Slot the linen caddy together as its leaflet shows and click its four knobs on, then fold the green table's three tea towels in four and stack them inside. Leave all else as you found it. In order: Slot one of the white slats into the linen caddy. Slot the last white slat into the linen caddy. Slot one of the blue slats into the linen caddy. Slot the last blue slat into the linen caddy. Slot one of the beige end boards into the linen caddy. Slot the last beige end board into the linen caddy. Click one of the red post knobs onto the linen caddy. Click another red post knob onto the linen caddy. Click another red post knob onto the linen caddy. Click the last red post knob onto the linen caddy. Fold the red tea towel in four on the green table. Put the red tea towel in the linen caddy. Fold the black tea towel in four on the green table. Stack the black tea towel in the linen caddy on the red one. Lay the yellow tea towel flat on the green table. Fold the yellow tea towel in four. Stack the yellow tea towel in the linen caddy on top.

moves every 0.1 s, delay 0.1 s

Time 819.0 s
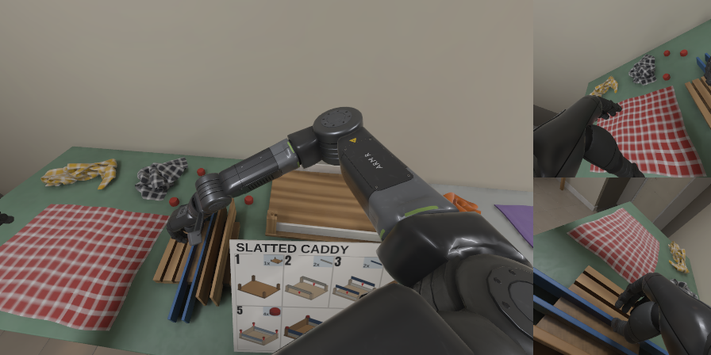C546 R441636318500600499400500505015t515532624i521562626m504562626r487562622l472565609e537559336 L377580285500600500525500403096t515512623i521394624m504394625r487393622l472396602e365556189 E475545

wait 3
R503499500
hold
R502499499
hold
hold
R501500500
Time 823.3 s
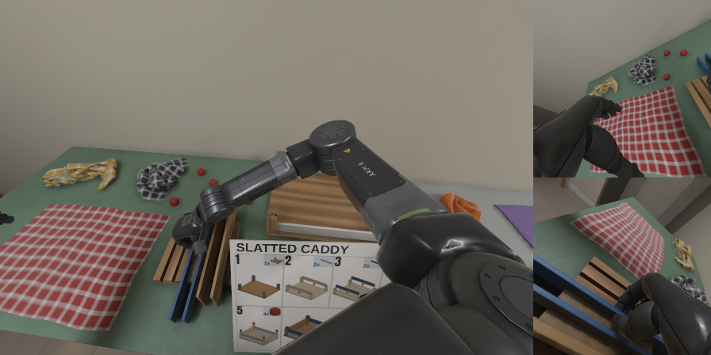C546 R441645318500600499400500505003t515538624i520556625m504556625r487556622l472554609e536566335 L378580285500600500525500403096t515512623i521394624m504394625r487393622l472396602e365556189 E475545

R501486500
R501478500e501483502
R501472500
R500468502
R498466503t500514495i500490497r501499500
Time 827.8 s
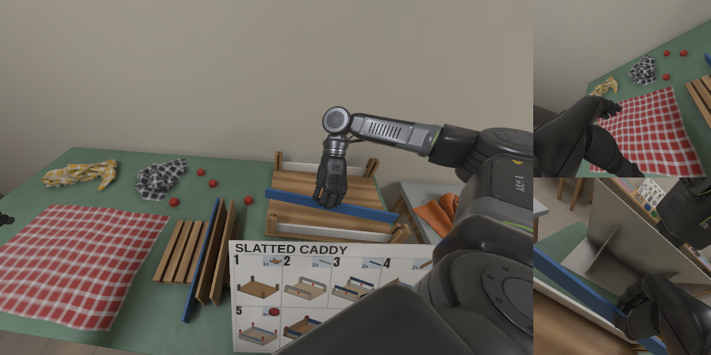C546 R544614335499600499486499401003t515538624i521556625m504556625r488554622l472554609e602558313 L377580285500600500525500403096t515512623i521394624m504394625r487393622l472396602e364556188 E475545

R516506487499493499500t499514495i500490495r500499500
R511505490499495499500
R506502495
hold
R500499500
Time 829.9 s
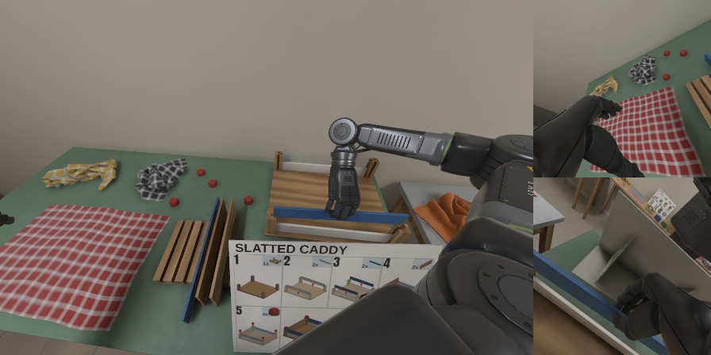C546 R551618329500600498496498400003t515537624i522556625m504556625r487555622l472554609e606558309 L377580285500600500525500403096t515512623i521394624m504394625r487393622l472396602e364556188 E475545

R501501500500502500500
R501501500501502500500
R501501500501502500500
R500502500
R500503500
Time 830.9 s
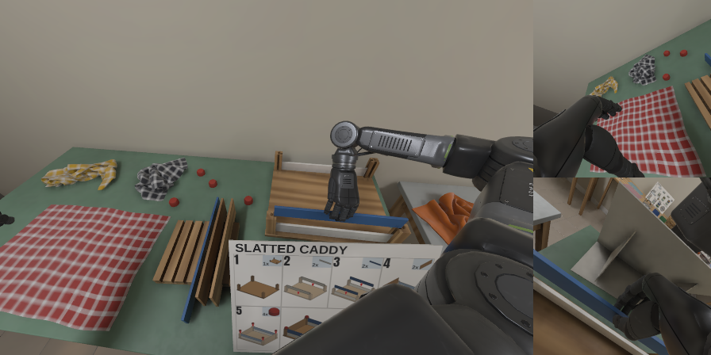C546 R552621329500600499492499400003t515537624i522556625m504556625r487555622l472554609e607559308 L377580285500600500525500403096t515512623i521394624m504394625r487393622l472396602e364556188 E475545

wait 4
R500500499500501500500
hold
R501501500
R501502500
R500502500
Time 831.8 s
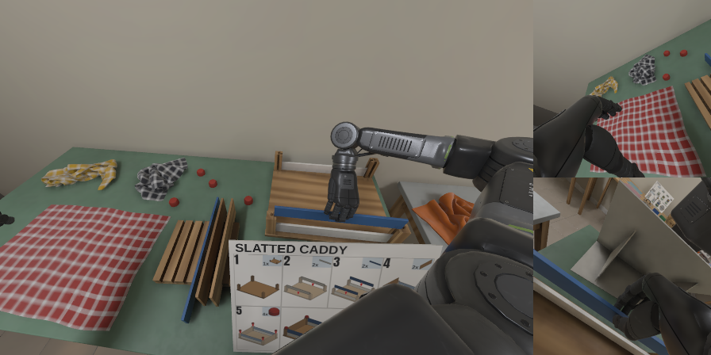C546 R552621329500600499491499400003t515537624i522556625m504556625r487555622l472554609e607559308 L377580285500600500525500403096t515512623i521394624m504394625r487393622l472396602e364556188 E475545

R500502500
R500502500
R500503500
R500503500
R500502499
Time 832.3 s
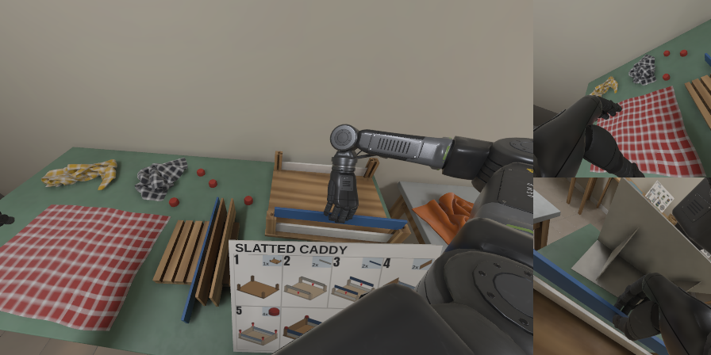C546 R552623329500600499491499400003t515537624i522556625m504556625r487555622l472554609e607559308 L377580285500600500525500403096t515512623i521394624m504394625r487393622l472396602e364556188 E475545

R500502499
R500502499
R500502500
R500501500t500514495i498490496r500497499
R500501500
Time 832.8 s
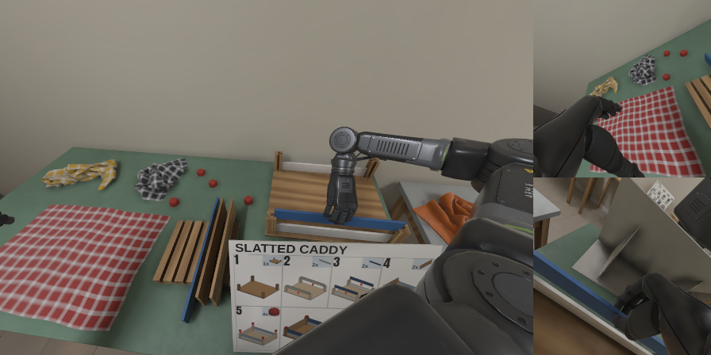C546 R552625329500600499491499400003t515537624i522556625m504556625r487555622l472554609e607560308 L377580285500600500525500403096t515512623i521394624m504394625r487393622l472396602e364556188 E475545

hold
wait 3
R500500500
R500502500
R500503500
R500503500
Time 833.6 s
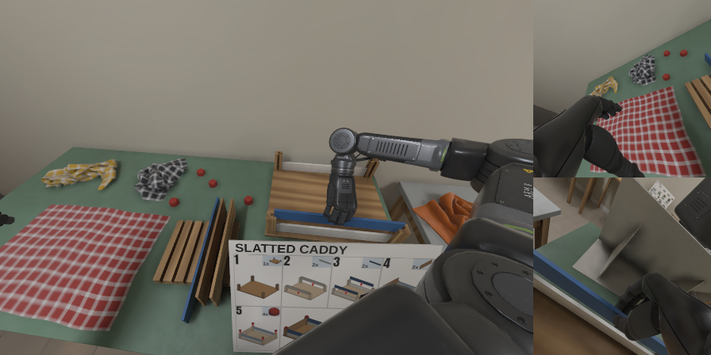C546 R552626329500600499491499400003t514537624i520555625m504556625r487555622l472554609e607560308 L377580285500600500525500403096t515512623i521394624m504394625r487393622l472396602e364556188 E475545

R500504499
R500505499
R500504500
R500504500
R500504500
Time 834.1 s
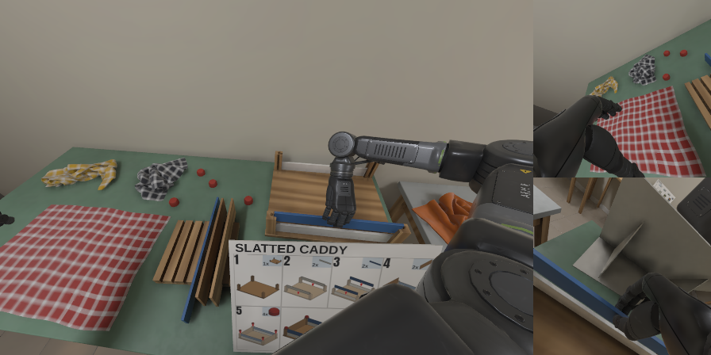C546 R552628329500600499491499400003t514537624i520555625m504556625r487555622l472554609e606561309 L377580285500600500525500403096t515512623i521394624m504394625r487393622l472396602e364556188 E475545

R500504500
R499504500
R499505500
R500505500
R500504499
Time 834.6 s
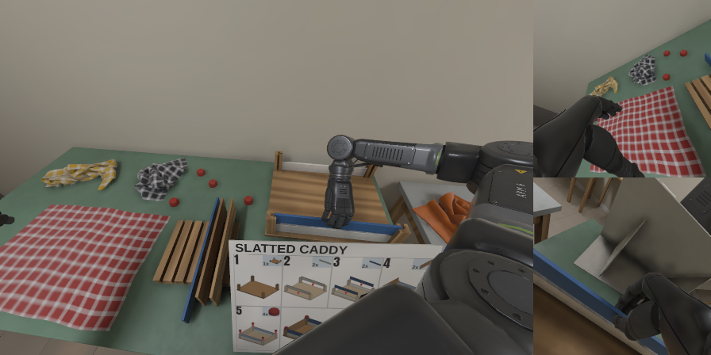C546 R552631329500600499491499400003t514537624i520555625m504556625r487555622l472554609e606561309 L377580285500600500525500403096t515512623i521394624m504394625r487393622l472396602e364556188 E475545

R500504499
R500504500
R500504500
R500499500
hold
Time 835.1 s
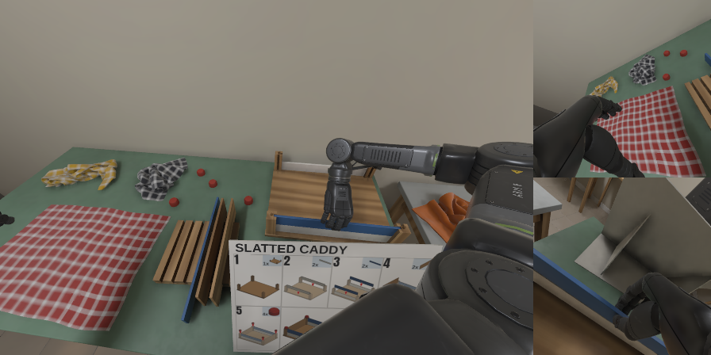C546 R552633329500600499491499400003t514537624i520555625m504556625r487555622l472554609e606562310 L377580285500600500525500403096t515512623i521394624m504394625r487393622l472396602e364556189 E475545

hold
hold
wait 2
Rt500512496i500492497m500497499
Rt500505499i500496499m500499500r500499499
Rt500499500i500501500m500501500r500501500
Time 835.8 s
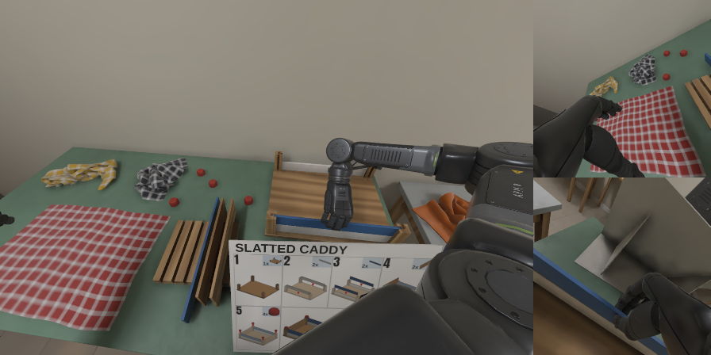C546 R552633329500600499491499400003t514537624i520555625m504556625r487555622l472554609e606562309 L377580285500600500525500403096t515512623i521394624m504394625r487393622l472396602e364556188 E475545

Rl500501500
Rt500499500i500502500m500502500r500502500l500502500
Rt500498500i500502500m500503500r500503500l500503500
Rt500497500i500503500m500503500r500503500l500504500
hold
Ri500502500m500502500r500505500l500507500
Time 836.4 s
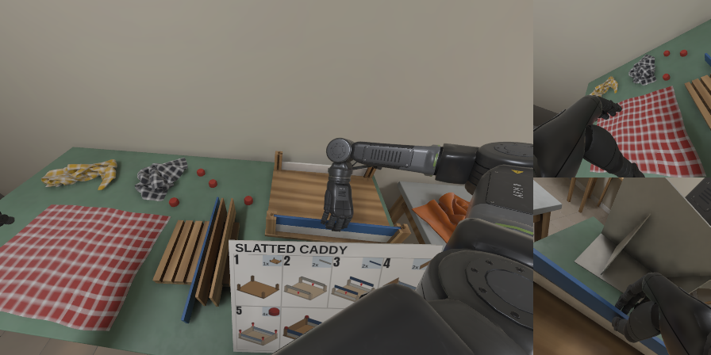C546 R552633329500600499491499400011t514533624i520559625m504559625r487558622l472558609e606562309 L377580285500600500525500403096t515512623i521394624m504394625r487393622l472396602e364556188 E475545

Rm500502500
Ri501501500
Rt501499500r501501500
Ri501501500
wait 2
R500492499
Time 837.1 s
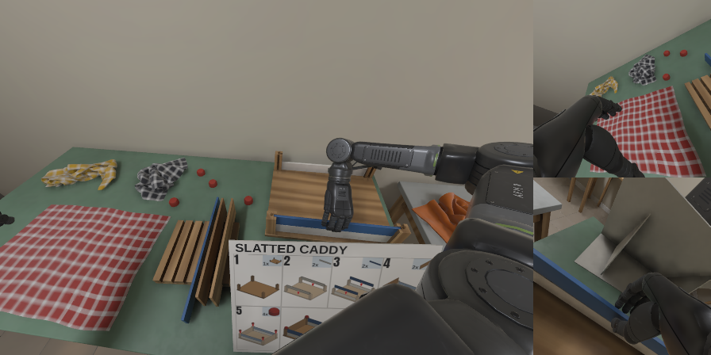C546 R552633329500600499491499400015t515532624i521561625m504562625r488563622l472564609e606562309 L377580285500600500525500403096t515512623i521394624m504394625r487393622l472396602e364556188 E475545

R500483500
R498474501500502500500
R494469504500505500500
R483471511500508500500
R472477518500510500500
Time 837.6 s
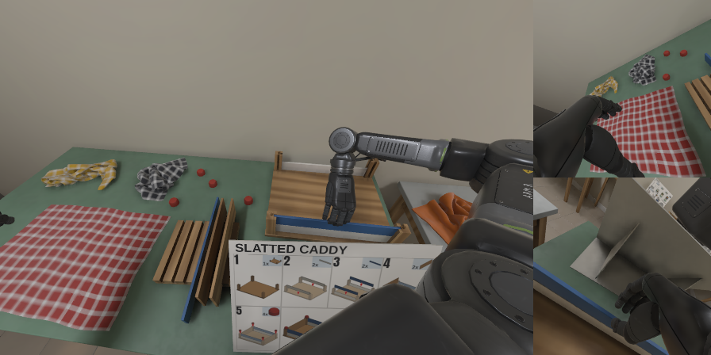C546 R550623330500600500488500401015t515532624i521561625m504562625r488563622l472564609e607560308 L377580285500600500525500403096t515512623i521394624m504394625r487393622l472396602e364556188 E475545

R463483521500511499500
R461487520501513499500
R459490519502515499500
R460493516503516499500e480497516
R459494514503517499500
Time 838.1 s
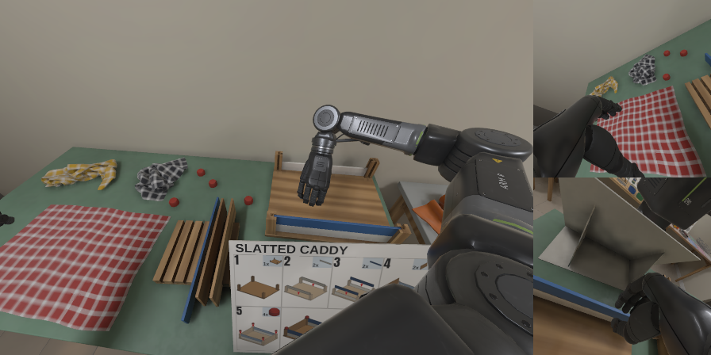C546 R533615340501600501467501406015t515532624i521561625m504562625r488563622l472564609e597560318 L377580285500600500525500403096t515512623i521394624m504394625r487393622l472396602e364556188 E475545

R458494513503517499500
R457495513503517499500
R457496512503517499500
R457497511503518499500
R458498509503517499500e475496512
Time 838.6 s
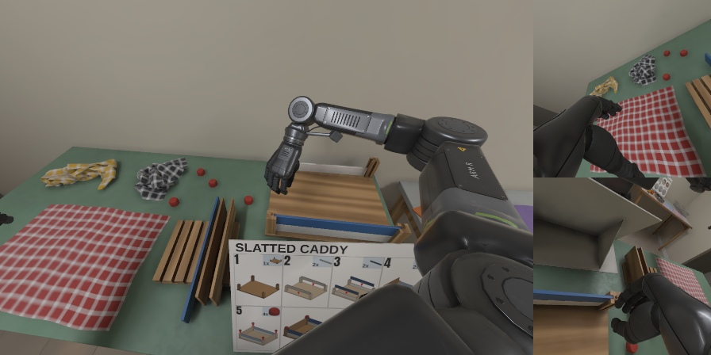C546 R510612348505600504439506421015t515532624i521561625m504562625r488563622l472564609e584559326 L377580285500600500525500403096t515512623i521394624m504394625r487393622l472396602e364556188 E475545

R458498506503517498500
R458499502503517497500
R456500497503516497500
R456500492503515497500
R456499488502515497500e468494508
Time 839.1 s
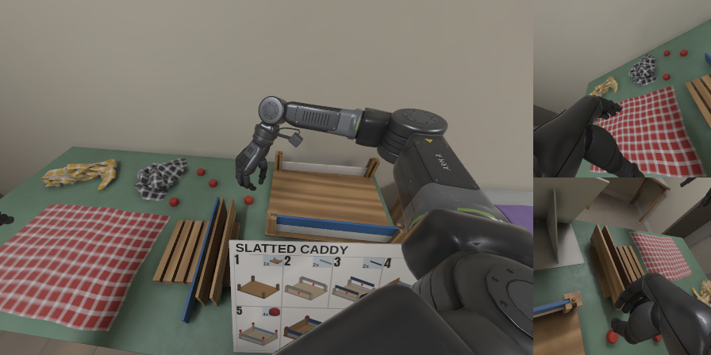C546 R488612351512599506419513443015t515532624i521561625m504562625r488563622l472564609e569558332 L377580285500600500525500403096t515512623i521394624m504394625r487393622l472396602e364556188 E475545

R456500485502515497500e466492507
R457500483502514497500e467491505
R459501480502514497500e466491504
R461500477502515497500
R464501474502516497500
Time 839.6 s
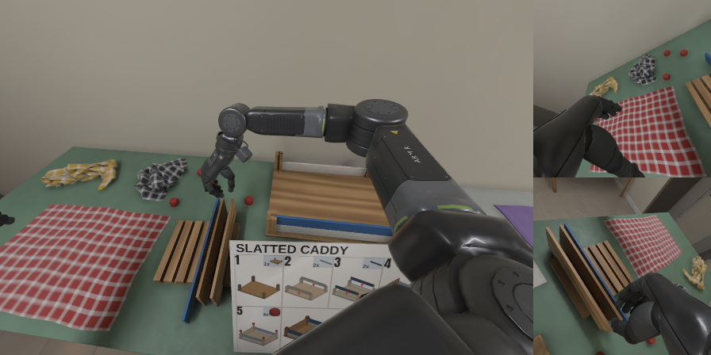C546 R464613343520598505408521467015t515532624i521561625m504562625r488563622l472564609e552554336 L377581285500600500525500403096t515512623i521394624m504394625r487393622l472396602e365556188 E475545

R471501473502516497500
R479503472502516496500
R488511470501514497500
R494520469501512497500e484498498
R498527472500509498500e484504498
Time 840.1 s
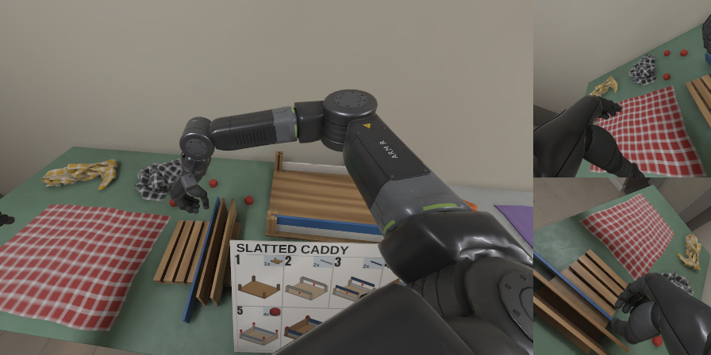C546 R450615329528596501404528495015t515532624i521561625m504562625r488563622l472564609e537550336 L377580285500600500525500403096t515512623i521394624m504394625r487393622l472396602e365556188 E475545

R498527478500506499500
R499523484500504499500
R500516488500503499500
R501508493
hold
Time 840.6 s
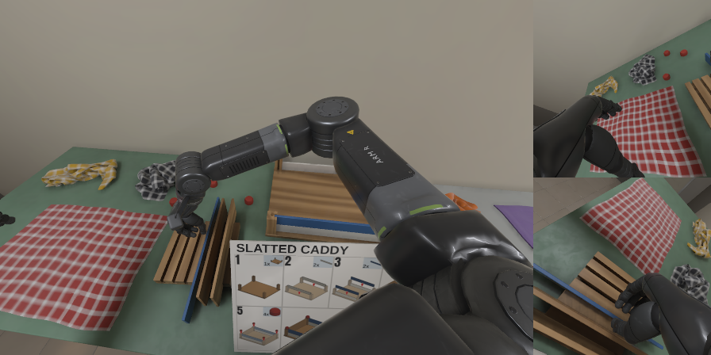C546 R449627319531595498405531505015t515532624i521561625m504562625r488563622l472564609e531554335 L378581285500600500525500403096t515512623i521394624m504394625r487393622l472396602e365556189 E475545

hold
hold
R501499500
R502499500
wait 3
R501500500
R501502500
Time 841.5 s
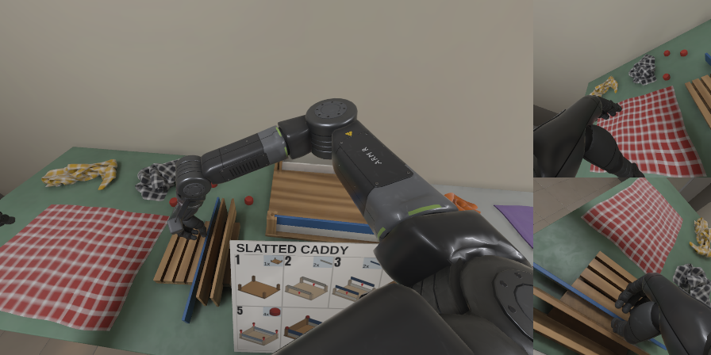C546 R449629318531595498405531506015t515532624i521561625m504562625r488563622l472564609e531555335 L377581285500600500525500403096t515512623i521394624m504394625r487393622l472396602e365556188 E475545

R502504499
R502505499
R502505499
R501505499
R501505499
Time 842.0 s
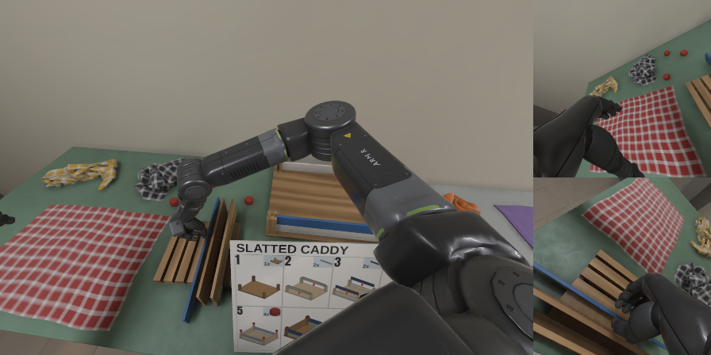C546 R449631318531595498405531506015t515532624i521561625m504562625r488563622l472564609e531556335 L377581285500600500525500403096t515512623i521394624m504394625r487393622l472396602e365556188 E475545

R501505500
R501505500
R501505500
R502505500
R502505499
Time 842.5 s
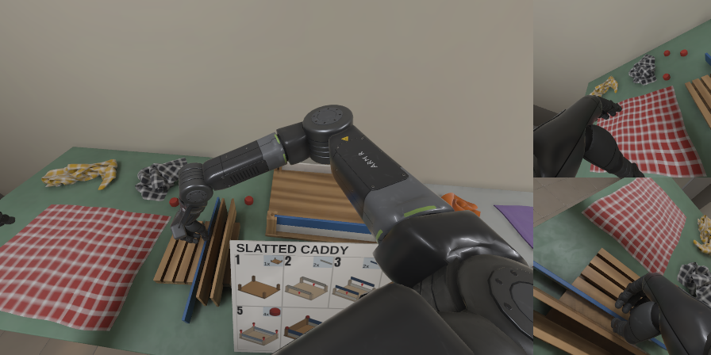C546 R449634318531595498405531506015t515532624i521561625m504562625r488563622l472564609e530558335 L377581285500600500525500403096t515512623i521394624m504394625r487393622l472396602e365556188 E475545

R502505499
R501505500
R501505500
R501505500
R501504499
